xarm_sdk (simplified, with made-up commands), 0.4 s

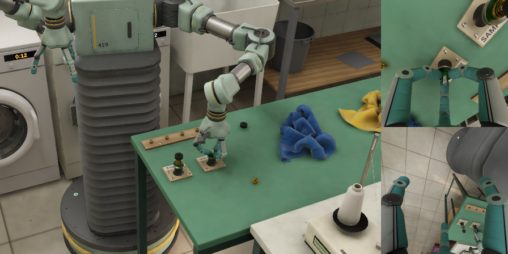R 263 -193 258, 0 0 -100, 0 100 0, 142, tips 0 -82 147, 71 41 147, -71 41 147. L 519 258 43, 0 0 -100, -24 -97 0, 14, tips 0 17 131, 13 -8 131, -12 -7 131. Camera 1793 -159 1118, -78 21 -59, 23 97 4
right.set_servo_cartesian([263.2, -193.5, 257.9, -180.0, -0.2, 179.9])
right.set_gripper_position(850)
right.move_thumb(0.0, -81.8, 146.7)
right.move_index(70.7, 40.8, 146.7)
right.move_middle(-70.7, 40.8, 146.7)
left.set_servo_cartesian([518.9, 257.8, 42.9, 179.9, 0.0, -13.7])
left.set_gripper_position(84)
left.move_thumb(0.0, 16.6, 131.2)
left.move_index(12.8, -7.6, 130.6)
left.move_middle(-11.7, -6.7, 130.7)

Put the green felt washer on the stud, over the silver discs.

right.set_servo_cartesian([262.5, -193.4, 258.1, -179.9, -0.1, 180.0])
left.set_servo_cartesian([518.6, 258.1, 42.6, 180.0, -0.1, -13.8])
left.set_gripper_position(74)
left.move_thumb(0.0, 16.7, 130.3)
left.move_index(11.8, -7.6, 130.6)
left.move_middle(-11.6, -5.7, 130.7)
